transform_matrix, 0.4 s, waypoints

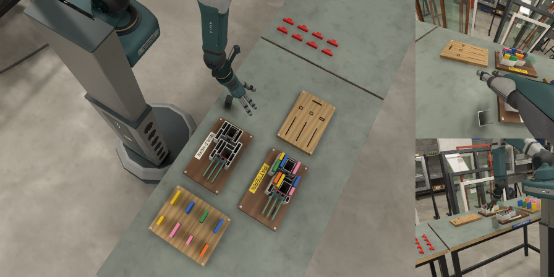R 184 -401 976, 39 13 -91, -35 -89 -28, 49, tips 69 88 87, 34 146 93, 6 157 98. Base. Camera -357 -587 1960, 29 16 -94, 54 -84 2
matrix: 0.853 -0.352 0.386 0.184 -0.429 -0.893 0.133 -0.401 0.298 -0.279 -0.913 0.976; gripper: 0.049; thumb: 0.069 0.088 0.087; index: 0.034 0.146 0.093; middle: 0.006 0.157 0.098
base: 0.000 0.000 0.000

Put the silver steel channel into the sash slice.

matrix: 0.989 -0.001 0.149 0.171 -0.013 -0.997 0.082 -0.394 0.148 -0.083 -0.985 0.969; thumb: 0.068 0.088 0.087; index: 0.034 0.147 0.093; middle: 0.006 0.156 0.099
base: 0.000 0.000 0.001
